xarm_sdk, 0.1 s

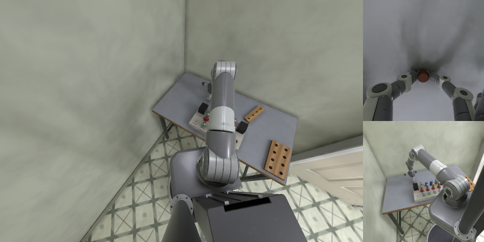R 716 -243 826, 4 -3 -100, 80 -59 5, 24, tips 0 -25 176, 30 125 157, 0 22 179, -30 125 157. Camera 5 146 1727, 48 -8 -87, -16 -99 0
arm.set_servo_cartesian([715.9, -243.3, 826.4, 177.4, -0.1, 53.6])
arm.set_gripper_position(133)
arm.move_thumb(0.0, -25.1, 176.5)
arm.move_index(30.3, 124.6, 156.8)
arm.move_middle(0.0, 22.0, 178.8)
arm.move_ring(-30.3, 124.5, 157.2)

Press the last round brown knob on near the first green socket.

arm.set_servo_cartesian([715.8, -243.3, 826.2, 177.4, -0.1, 53.6])
arm.set_gripper_position(49)
arm.move_thumb(0.0, -22.1, 174.5)
arm.move_index(30.3, 118.6, 161.8)
arm.move_middle(0.0, 15.0, 175.8)
arm.move_ring(-30.3, 120.5, 160.2)
